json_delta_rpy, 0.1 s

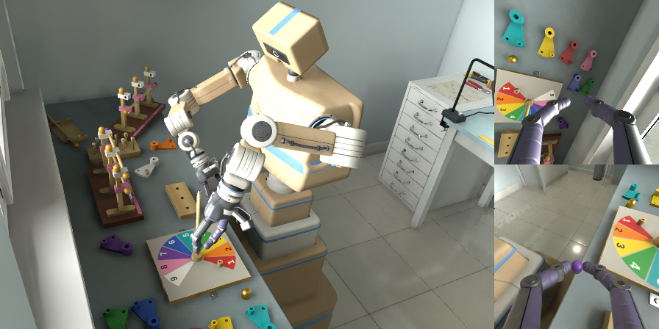R 284 92 61, -31 67 -67, 91 42 0, 15, tips 0 -15 146, 0 16 146. L 500 448 282, 37 0 -93, 85 40 34, 20, tips 0 18 146, 0 -18 147. Base. Camera 781 1133 1051, -39 -71 -58, -90 42 9

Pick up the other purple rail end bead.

{"right": {"grip": 0.00}, "left": {"position": {"x": -0.1, "y": 0.3, "z": -0.1}}, "base": {"forward": -1.1, "left": -5.5, "turn_left": -1.0}}
